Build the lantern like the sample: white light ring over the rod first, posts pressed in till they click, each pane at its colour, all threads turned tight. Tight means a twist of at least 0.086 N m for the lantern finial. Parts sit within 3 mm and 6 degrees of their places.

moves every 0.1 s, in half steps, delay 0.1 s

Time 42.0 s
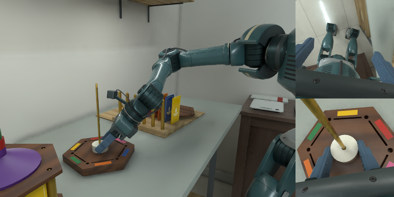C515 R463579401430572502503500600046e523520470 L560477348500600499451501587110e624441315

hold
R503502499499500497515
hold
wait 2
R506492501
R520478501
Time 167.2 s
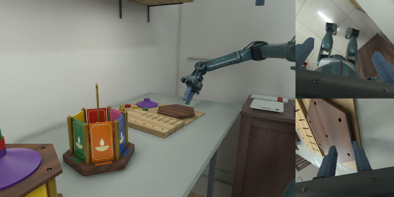C515 R549577518458572445544570556030e642513532 L575477392499600499502501600110e614441331

R491522496
R495518496
R495510493
R492504489
R491500487
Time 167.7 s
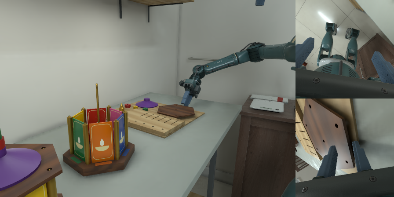C515 R547581517458572445544570556030e639514531 L575477392499600499502501600110e614441331

R487500485
R487500485
R493500488494500504500
R495496493483500512500
R497492496475500519500
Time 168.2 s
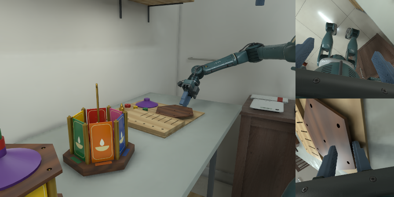C515 R544581513457570444544571555030e637515531 L575477392499600499502501600110e614441331

R497488496472500522500
R496484498473500520500
R498484499473500518500
R498486499475500519500
R500486500476502517500
